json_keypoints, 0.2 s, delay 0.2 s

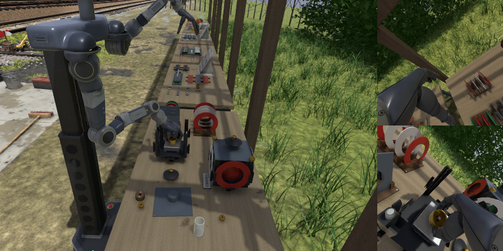R 394 62 102, 0 0 -100, 99 14 0, 42, tips 14 19 124, 24 76 125, 6 77 125, -10 42 56, -22 42 51. L 446 518 617, 0 0 -100, -100 0 0, 96, tips 15 12 123, 21 -106 124, 4 -106 125, -13 -107 122, -28 -104 102. Base. Camera 480 -1100 841, 0 87 -48, 100 2 5
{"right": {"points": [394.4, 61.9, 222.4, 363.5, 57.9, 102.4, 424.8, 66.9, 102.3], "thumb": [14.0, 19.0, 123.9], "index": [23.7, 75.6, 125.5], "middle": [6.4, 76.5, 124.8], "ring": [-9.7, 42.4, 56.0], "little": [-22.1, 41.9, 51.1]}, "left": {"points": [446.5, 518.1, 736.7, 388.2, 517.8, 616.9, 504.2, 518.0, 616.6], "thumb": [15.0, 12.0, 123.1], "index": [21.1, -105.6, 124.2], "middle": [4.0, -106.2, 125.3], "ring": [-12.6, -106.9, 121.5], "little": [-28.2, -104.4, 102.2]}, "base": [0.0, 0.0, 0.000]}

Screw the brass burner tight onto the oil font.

{"right": {"points": [395.8, 61.9, 222.4, 376.6, 77.3, 102.6, 414.0, 48.1, 102.2], "thumb": [15.8, 33.4, 121.3], "index": [22.6, 67.4, 123.4], "middle": [6.3, 69.1, 123.1], "ring": [-9.9, 41.9, 56.5], "little": [-21.7, 41.9, 51.1]}, "left": {"points": [446.5, 518.6, 736.5, 388.3, 518.4, 616.6, 504.3, 518.5, 616.4]}, "base": [-0.2, 0.0, 0.000]}
